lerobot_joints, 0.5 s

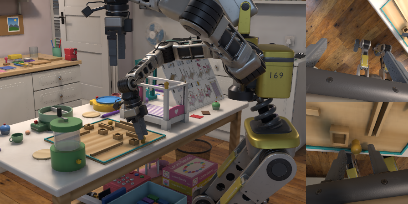R joints 83 18 -106 83 -77 76 73, 401 -44 42, -29 5 -95, -19 -98 0, 42. L joints 140 48 -117 88 -58 103 -144, 427 283 400, 0 0 -100, 0 -100 0, 110. Torso joints 340. Base. Camera 199 1369 580, 11 -96 -27, -99 -11 0
{"right_j1.pos": 83.2, "right_j2.pos": 18.2, "right_j3.pos": -105.9, "right_j4.pos": 83.1, "right_j5.pos": -77.1, "right_j6.pos": 76.2, "right_j7.pos": 72.5, "right_grip.pos": 38, "left_j1.pos": 140.5, "left_j2.pos": 48.1, "left_j3.pos": -117.3, "left_j4.pos": 88.3, "left_j5.pos": -58.5, "left_j6.pos": 103.4, "left_j7.pos": -144.0, "left_grip.pos": 100, "t1.pos": 340.2, "forward.pos": 0.0, "left.pos": 0.0, "turn_left.pos": 0.0}

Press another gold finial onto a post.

{"right_j1.pos": 82.0, "right_j2.pos": 17.9, "right_j3.pos": -106.5, "right_j4.pos": 82.7, "right_j5.pos": -78.3, "right_j6.pos": 74.8, "right_j7.pos": 72.4, "right_grip.pos": 38, "left_j1.pos": 140.5, "left_j2.pos": 48.1, "left_j3.pos": -117.3, "left_j4.pos": 88.3, "left_j5.pos": -58.5, "left_j6.pos": 103.4, "left_j7.pos": -144.0, "left_grip.pos": 100, "t1.pos": 340.2, "forward.pos": -0.1, "left.pos": 0.0, "turn_left.pos": 0.0}
